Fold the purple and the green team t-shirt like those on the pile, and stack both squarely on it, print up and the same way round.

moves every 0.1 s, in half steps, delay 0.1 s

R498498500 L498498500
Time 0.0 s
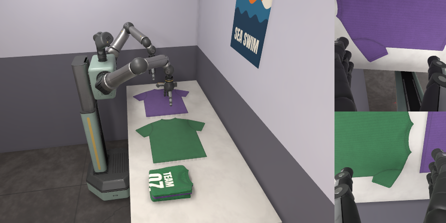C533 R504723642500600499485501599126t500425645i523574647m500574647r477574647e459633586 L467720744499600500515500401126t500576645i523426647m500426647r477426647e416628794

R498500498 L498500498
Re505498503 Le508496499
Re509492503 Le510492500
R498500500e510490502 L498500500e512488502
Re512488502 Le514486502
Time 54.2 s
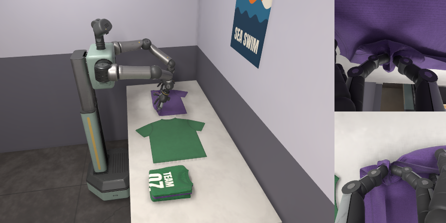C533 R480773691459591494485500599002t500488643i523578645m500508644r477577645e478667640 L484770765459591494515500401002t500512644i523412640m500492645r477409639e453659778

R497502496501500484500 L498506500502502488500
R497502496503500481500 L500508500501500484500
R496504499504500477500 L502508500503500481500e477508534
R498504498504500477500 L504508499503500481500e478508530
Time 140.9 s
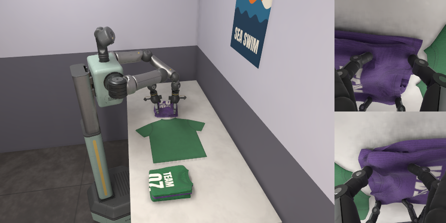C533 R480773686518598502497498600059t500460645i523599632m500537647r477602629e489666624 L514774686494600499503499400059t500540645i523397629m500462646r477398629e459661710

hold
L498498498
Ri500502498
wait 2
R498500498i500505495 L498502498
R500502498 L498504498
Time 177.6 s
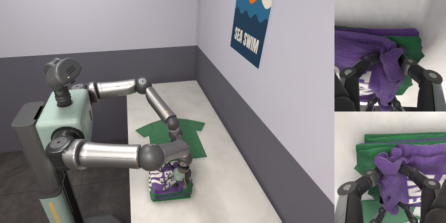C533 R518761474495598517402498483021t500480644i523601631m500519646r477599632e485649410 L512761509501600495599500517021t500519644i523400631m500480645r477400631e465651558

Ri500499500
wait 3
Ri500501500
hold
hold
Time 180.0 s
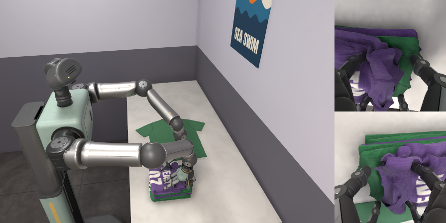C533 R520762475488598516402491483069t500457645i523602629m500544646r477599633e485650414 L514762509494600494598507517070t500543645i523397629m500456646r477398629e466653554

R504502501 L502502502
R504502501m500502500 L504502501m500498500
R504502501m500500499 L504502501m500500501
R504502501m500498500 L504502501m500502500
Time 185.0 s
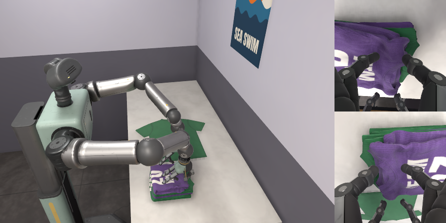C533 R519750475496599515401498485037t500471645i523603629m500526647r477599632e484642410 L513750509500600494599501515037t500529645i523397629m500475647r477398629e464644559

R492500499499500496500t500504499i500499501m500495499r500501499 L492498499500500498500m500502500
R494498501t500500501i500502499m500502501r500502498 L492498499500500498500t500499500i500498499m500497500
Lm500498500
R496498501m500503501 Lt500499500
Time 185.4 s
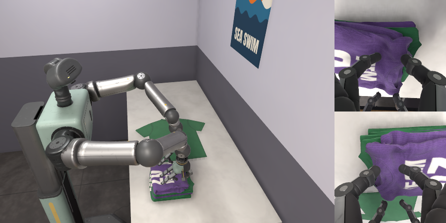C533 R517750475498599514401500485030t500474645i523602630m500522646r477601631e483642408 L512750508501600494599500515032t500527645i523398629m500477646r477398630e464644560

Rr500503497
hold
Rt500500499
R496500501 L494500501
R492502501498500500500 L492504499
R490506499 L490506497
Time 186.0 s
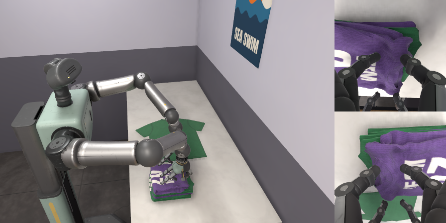C533 R517750475498599514401500485033t500474645i523603629m500524647r477600631e483642408 L511750508501600494599500515033t500526645i523397629m500476646r477399630e464644561

R488510500 L487510496500502500500
R488514500 L487512496
R490514499500500502500 L488514498500500502500
R492516499 L492514499
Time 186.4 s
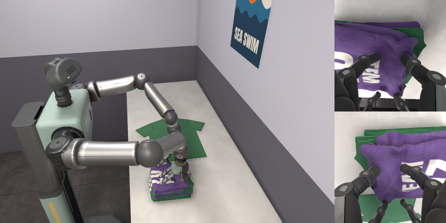C533 R515752475498599513401500485033t500474645i523603629m500524647r477600631e484643409 L509752507501600494599500514033t500526645i523397629m500476646r477399630e464646561

R494516501 L494516499
R496516501 L494516499
R496514499 L496516501500500502500
R496514499 L496514501
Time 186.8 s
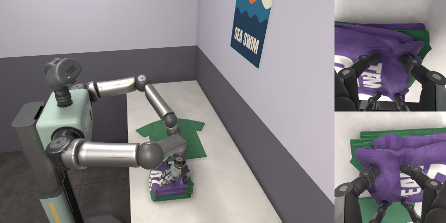C533 R514756475497599514401499485033t500474645i523603629m500524647r477600631e484645409 L508756507500600495599501515033t500526645i523397629m500476646r477399630e465648560

R496510501498500502500 L496512499
R498506500 L498506500
R498502500500500500500t500500501 L498502502
hold
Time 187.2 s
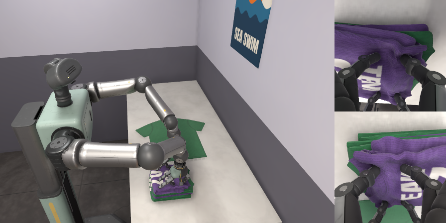C533 R514759475496599513401498485033t500474644i523603629m500524647r477600631e484647410 L508759507499600495599502515033t500526645i523397629m500476646r477399630e465650559

hold
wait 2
L498500500
R498500502 L498502500
R498502502
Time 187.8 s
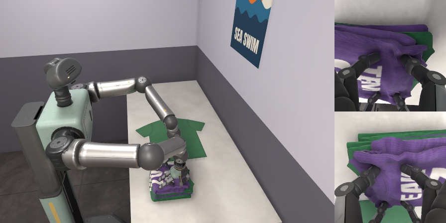C533 R514759474496599513401498485033t500474645i523603629m500524647r477600631e484647409 L508759507499600495599502515033t500526645i523397629m500476646r477399630e465650559

hold
L498500500
R496502501 L498502500t500500501
Rt500500499
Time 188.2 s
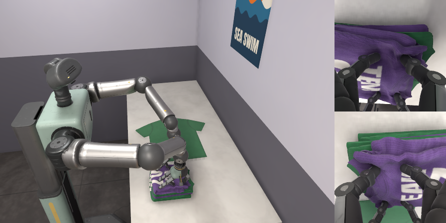C533 R514759475496599513401498485033t500474645i523603629m500524647r477600631e484647410 L508759507499600495599502515033t500526645i523397629m500476646r477399630e465650559

R498502500
L496500501
L496502501
R498502500
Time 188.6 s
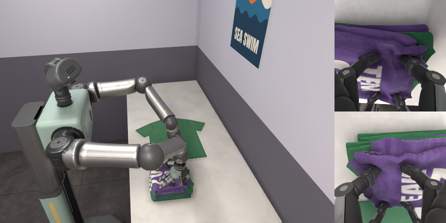C533 R514760475496599513401498485032t500474644i523603629m500524647r477600631e484648410 L508759507499600495599502515033t500526645i523397629m500476646r477399630e465650559

hold
Rt500500501
L498502502t500500499
R496502501t500499501
hold
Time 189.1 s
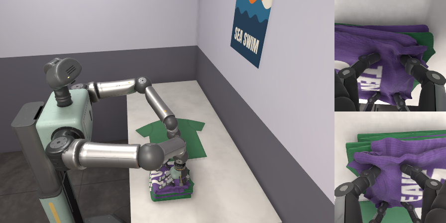C533 R514760475496599513401498485032t500474645i523603629m500524647r477600631e484648410 L508760507499600495599501515032t500526645i523397629m500476646r477399630e465651559

R498500500
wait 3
R498502500500500498500 L496502501500502498500
R498504500501500494500 L496504501501502494500t500500501
R496504501501500492500 L496504501501500492500m500499501
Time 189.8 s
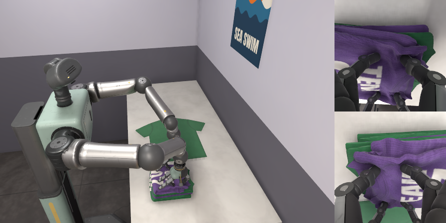C533 R514760475497599513401499485033t500474645i523603629m500524647r477600631e484648410 L508760507500600495599501514033t500526644i523397629m500476646r477399630e465651559

R496502501501500492500 L496502501501500494500
L498502500501500496500
R498502500
L498504500
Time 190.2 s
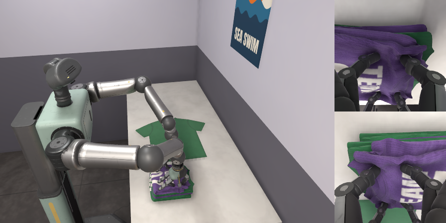C533 R514761475502599514401504485033t500474645i523603629m500525647r477600631e484648408 L508760507505600496599496514033t500526645i523397629m500475647r477399630e465650560

R498504502
hold
R498502500t500497500m500501500 Lt500501500
R500502500t500495500m500503500 L500502502t500504500m500497500
R502502502t500496500m500502500 L502504502500500502500t500502500m500499500
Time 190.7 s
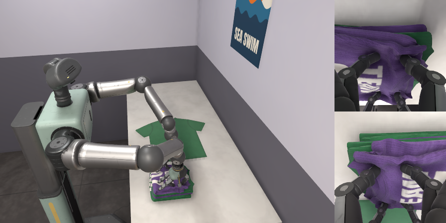C533 R514761475502599514401504485033t500474645i523603629m500525647r477600631e484648408 L508760507505600496599495514033t500526645i523397629m500475647r477399630e465650560

R505502503500500502500t500493500m500506500 L504504501t500506500m500495500
R505502503t500495500m500504500 L504502501t500504500m500497500
R504502501498500502500t500491500m500507500 L505502503498500502500t500508500m500494499
R504502501t500493501m500505500 L505504503t500506501m500497500
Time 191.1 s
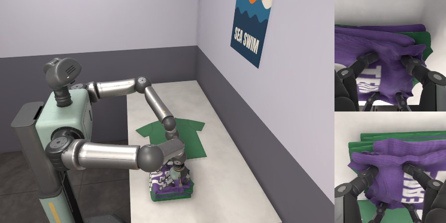C533 R515761475501599514401504485041t500470644i523603629m500529646r477600631e484649409 L509761507504600496599496514039t500528645i523397629m500472647r477399630e465651559

R506502501500500502500t500490500m500508500 L505504503t500509500m500494500
R504502501 L504502501500500502500m500495500
R504502501t500490500m500509500 L504502501t500510500m500492500
R504502501498500502500t500491500m500510500 L504502501t500512500m500490500
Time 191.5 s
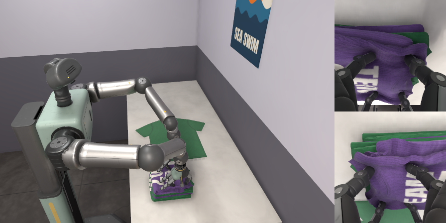C533 R516761475500599514401502485054t500462645i523603629m500534646r477600631e485649410 L510761507503600495599498514050t500535645i523397629m500467646r477399630e465651559

Rt500492500m500509500 L502502502t500511500m500490500
Rt500495500m500508501
Rt500502500m500497501r500502498 L496502501t500504500m500496501
R496500501t500509500i500498502m500489500r500500499 L496502501t500494500i500502501m500507500r500500499
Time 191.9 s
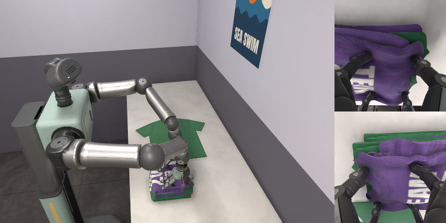C533 R517762475499599513401501485068t500454645i523603629m500540646r477600631e485649411 L512761507502600495599498514066t500545645i523397629m500461646r477399630e465651558

Rt500514499i500494505m500483498r500497503 Lt500488499i500505504m500514499r500503502
Ri500493506m500484498r500494505 Lt500486499i500506505m500516498r500506505
Rt500510499i500493506m500487498r500494505 Lt500488499i500506505m500514498r500506505
Ri500494505m500493500r500494504 Li500506505m500509499r500505504
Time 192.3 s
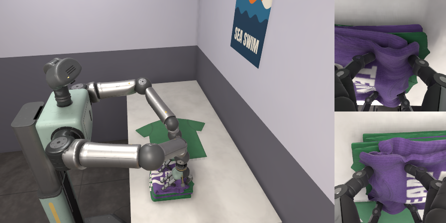C533 R517762475499599513401501485048t500464644i523598633m500529645r477596635e485649411 L511761507502600495599499514051t500538644i523401632m500469645r477404635e465652558

Ri500494505m500496500 L498500500500500500500t500494500i500506505m500505500
Ri500497502m500498501r500499500 Li500507505m500502501r500501501
Rt500502501i500500499m500499501r500499500 Li500504503m500500501r500499499
R498500500i500503498 Li500499499r500497498
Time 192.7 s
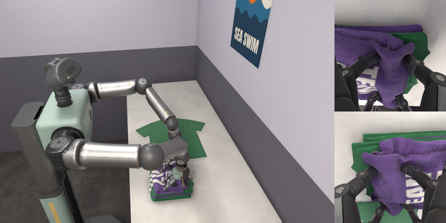C533 R517762475499599513401501485039t500468644i523592638m500525645r477590639e485649411 L511761507502600495599499514036t500531644i523407637m500477645r477408638e465652558

Ri500501499r500502499 Li500498498m500500501r500496497
Rt500499501m500502501r500503498 Lt500501501i500497498m500498501
R500500502t500487503i500502498m500515503r500506496 L500500502t500514504i500495496m500484504r500496497
R502500502t500472502i500507494m500533502r500509493 L502500502t500531503i500492494m500466503r500493494
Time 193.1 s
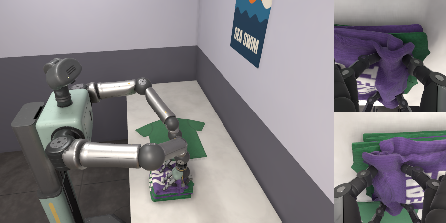C533 R517762475499599513401501485039t500469645i523593637m500525646r477592638e485649411 L511761507502600495599499514036t500530644i523407637m500476646r477407637e465652558

R502502502t500467500i500509493m500540500r500510492 L502502502t500534500i500492493m500459500r500493494
R500502500t500471498m500540497 L500502500t500529498m500459497r500493494
R498504500m500535494 L498504500t500518497m500463494r500493494
R500504500t500490498m500524494 L500504502i500497497m500474493r500496496
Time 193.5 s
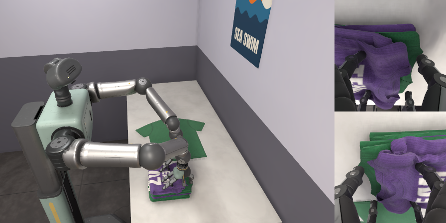C533 R518761476499599513401501485099t500441647i523602630m500558648r477601630e485649412 L513761507502600495599499514098t500560647i523400631m500444648r477402633e465652557

R502500500m500515495 Li500497498m500484494r500498498
R502498500m500507497 L500500502
R500498502m500501499 L502498502i500497497m500498499
R502498502m500497501 Lm500503501
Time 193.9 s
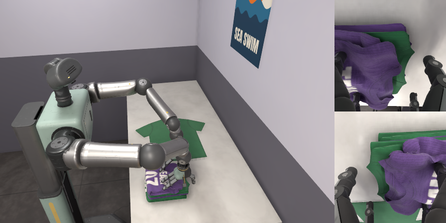C533 R519762476499599513401501485126t500432645i523603629m500581642r477602629e485650412 L513762508502600495599499514126t500568645i523399631m500419642r477398630e466652557

R502496502m500494502 L502496502i500499499m500506503
R502492502m500492503 L504492501m500509503
R502488502m500491503 L504488501m500510503
R502484502m500491503 L502484502m500509503
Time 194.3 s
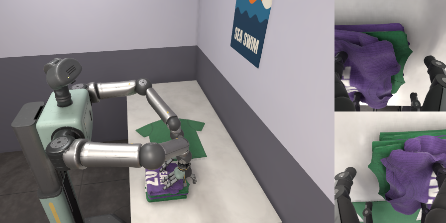C533 R520761476499599513401501485126t500431645i523603629m500576643r477602629e485650413 L514761508502600495599499514126t500569645i523397629m500423644r477398629e466652556

R502478502 L502478502m500506502
R502472502 L502472502
R502468502 L502468502
R502464500 L500464502
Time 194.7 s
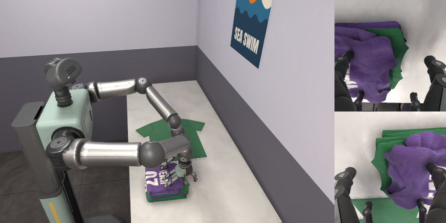C533 R521757476499599513401501485120t500431645i523603629m500568646r477602629e485647412 L515757508502600495599499514120t500569645i523397629m500431646r477398629e465649557

R502462500 L500462502
R502462502 L502460500
R502462502 L502464500
R502464502 L502466502
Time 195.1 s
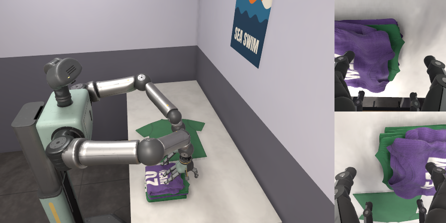C533 R522749476499599513401501485119t500431645i523603629m500568646r477602629e484643411 L516749508502600495599499514119t500569645i523397629m500432646r477398629e465645558

R500472502 L502472502
R502478502 L500478500
R502484502 L502484500
R502490502 L502488502
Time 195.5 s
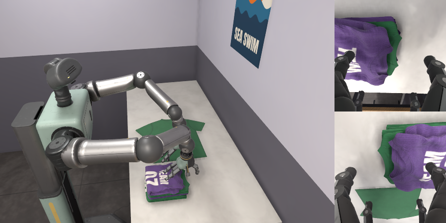C533 R523743476499599513401501485119t500431645i523603629m500568646r477602629e483640411 L517743508502600495599499514119t500569645i523397629m500432646r477398629e464641558

hold
R498498500
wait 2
B500502500
B502508500
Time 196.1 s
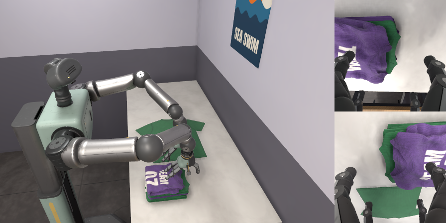C533 R523742476499599513401501485119t500431645i523603629m500568646r477602629e483639411 L518742508502600495599499514119t500569645i523397629m500432646r477398629e464641557

B505517499
B508528499
B510538500
B513547500
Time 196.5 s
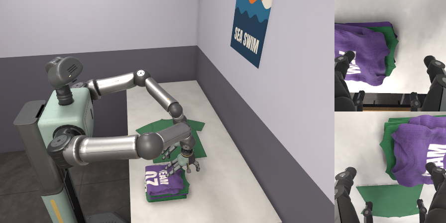C533 R524742482499599514401501485119t500431645i523603629m500568646r477602629e484639418 L519742514502600496599499514119t500569645i523397629m500432646r477398629e465641564

B515553499
B516558499
R498498498 B517561499
B518564499
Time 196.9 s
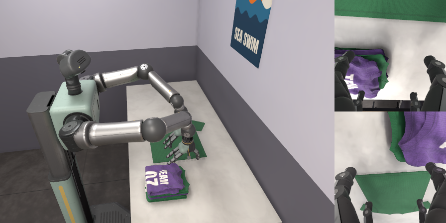C533 R527742506499599513401501485119t500431645i523603629m500568646r477602629e486639441 L521742538502600495599499514119t500569645i523397629m500432646r477398629e467641587

B518565498
B517563499
B517560499
B515554499
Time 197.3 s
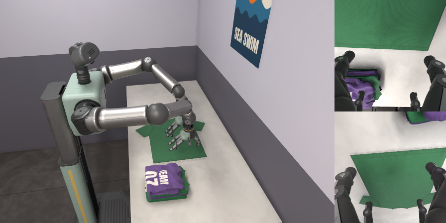C533 R530742534499599513401501486119t500431645i523603629m500568646r477602629e489639470 L524742566502600495599499513119t500569645i523397629m500432646r477398629e471641616

B513548499
B511541500
B509533500
B507523500
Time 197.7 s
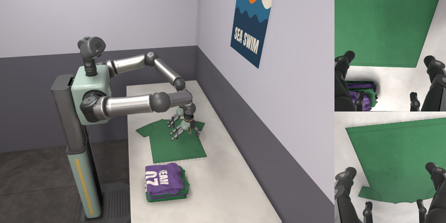C533 R532742557499599513401501486119t500431645i523603629m500568646r477602629e491639491 L527742589502600495599499513119t500569645i523397629m500432646r477398629e474641638

B504513500
hold
hold
hold
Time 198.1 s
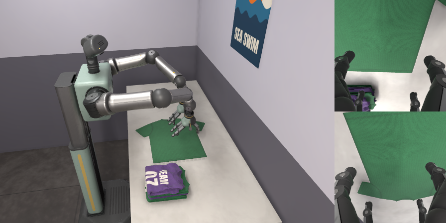C533 R533742564499599513401501486119t500431645i523603629m500568646r477602629e492639498 L528742596502600495599499513119t500569645i523397629m500432646r477398629e475641645

hold
hold
hold
hold
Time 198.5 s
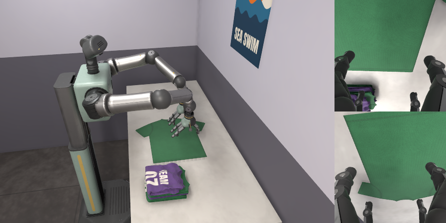C533 R533742563499599513401501486119t500431645i523603629m500568646r477602629e492639498 L528742594502600495599499513119t500569645i523397629m500432646r477398629e474641644

hold
hold
R494498499t500503500m500496500 L492498503t500498500m500504500
R490500498498500500500t500506500m500493500 L487500508t500494500m500508500
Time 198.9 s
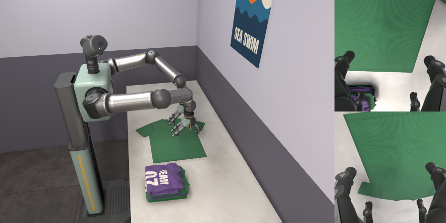C533 R533742563499599513401501486119t500431645i523603629m500568646r477602629e492639498 L528742595502600495599499513119t500569645i523397629m500432646r477398629e474641645

R485502496t500509500m500490500 L479500511t500491500m500510500
R483502496498500498500t500510500m500489500 L476500514t500490500m500511500
R479504493496500499500t500508500m500489500 L470500517t500491500m500511500
R476506491t500507500m500488500 L465502519m500512500
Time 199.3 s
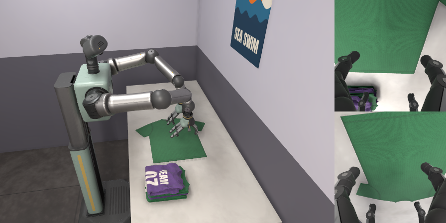C533 R531743562499599512401501486102t500439645i523603629m500558646r477602629e492639497 L524742597502600495599499513102t500561645i523397629m500442646r477398629e474640648

R472508490498500500500t500506500m500488500 L459504522502500502500t500494499m500512500
R468508489496500501500t500506499m500488500 L453506525t500494499m500512500
R466510487496500499500t500507499m500488500 L449506526t500493499m500512500
R464512487496500499500t500508499m500488500 L448508528t500492500m500512500
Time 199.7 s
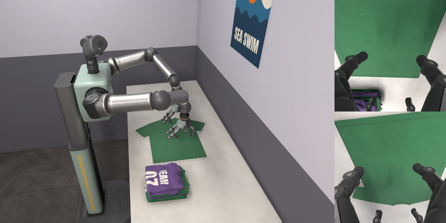C533 R525745560499600510401501486081t500446645i523603629m500544646r477602629e492639495 L516743601502600496599499513081t500554645i523397629m500456646r477398629e471640656

R464514487t500509500m500488500 L445510526t500491500m500512500
R464514487496500501500t500509500m500489500 L445512526t500490500m500511500
R466514487496500501500t500510500m500495500 L447512524t500490500m500505500
R466514487496500499500t500509500m500495500 L447514524502498502500t500491500m500505500
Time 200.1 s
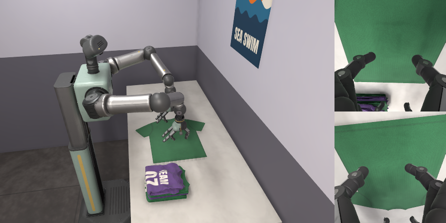C533 R518748557500600507401501486059t500454645i523603629m500531647r477602629e491640492 L505746607502600496599499513059t500546645i523397629m500469646r477398629e468640666

R466516487496500499500t500510500 L447514524t500490500e487502524
R465516485494500501500t500511500 L447516524t500489500e486502526
R466516487494500501500t500501500m500498500 L447516522t500499500m500502500
R466516489496500499500t500503499i500499501m500492498r500498502e502504502 L446516520t500497499i500502502m500508498r500502502
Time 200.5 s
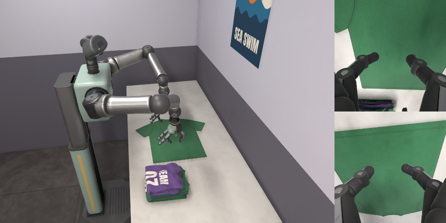C533 R511752554500600503401501486044t500465645i523603629m500527646r477602629e491642490 L494749612501600497599499514044t500535645i523397629m500473646r477398629e464641672

R466516487496500499500t500502500i500500499m500500501r500501500e501500504 L447516522502500500500t500498500i500500501m500500501r500499500
R468516487t500505500m500501500e500506502 L448518520t500495500m500499500
R468518487496500501500i500501499 L448518518
R468518487496500499500t500504500m500502500 L450518518500500502500t500499500
